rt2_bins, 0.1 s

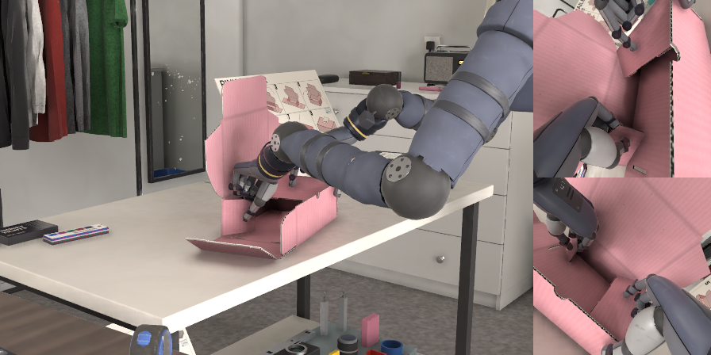R 502 -32 71, 16 3 -99, 97 17 16, 54, tips 15 1 125, 15 96 125, 6 44 72, -10 40 64, -21 39 58. L 580 133 39, 40 6 -91, -57 80 -20, 0, tips 15 -44 121, 16 -55 124, 6 -46 63, -10 -43 56, -22 -42 51. Base. Camera -43 1423 413, 40 -89 -21, -91 -41 0

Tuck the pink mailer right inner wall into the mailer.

0 128 128 127 127 133 128 118 128 128 128 128 128 128 128 128 128 128 128 128 128 128 128 128 128 128 128 128 128 255 128 128 128 128 128 128 128 128 128 128 128 128 128 128 128 128 128 128
